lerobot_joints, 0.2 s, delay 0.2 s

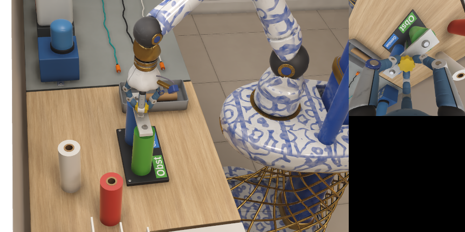R joints 23 27 49 102 -22 61 10, 488 112 210, 0 1 -100, 92 39 1, 30, tips 0 -23 146, 20 11 145, -20 11 146. Torso joints 457. Base. Camera 597 1152 1212, -14 -70 -70, -99 9 11
{"j1.pos": 23.2, "j2.pos": 26.7, "j3.pos": 48.5, "j4.pos": 102.4, "j5.pos": -22.3, "j6.pos": 60.8, "j7.pos": 10.4, "grip.pos": 21, "thumb_x.pos": 0.0, "thumb_y.pos": -22.8, "thumb_z.pos": 146.1, "index_x.pos": 19.8, "index_y.pos": 10.7, "index_z.pos": 145.5, "middle_x.pos": -20.3, "middle_y.pos": 10.5, "middle_z.pos": 145.8, "t1.pos": 457.4, "forward.pos": 0.0, "left.pos": 0.0, "turn_left.pos": 0.0}

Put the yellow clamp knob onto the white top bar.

{"j1.pos": 14.7, "j2.pos": 23.1, "j3.pos": 36.9, "j4.pos": 102.9, "j5.pos": -16.0, "j6.pos": 58.6, "j7.pos": 55.2, "grip.pos": 10, "thumb_x.pos": 0.0, "thumb_y.pos": -14.1, "thumb_z.pos": 142.7, "index_x.pos": 11.3, "index_y.pos": 4.8, "index_z.pos": 141.5, "middle_x.pos": -10.6, "middle_y.pos": 4.6, "middle_z.pos": 141.8, "t1.pos": 457.2, "forward.pos": -0.2, "left.pos": -0.1, "turn_left.pos": 0.0}
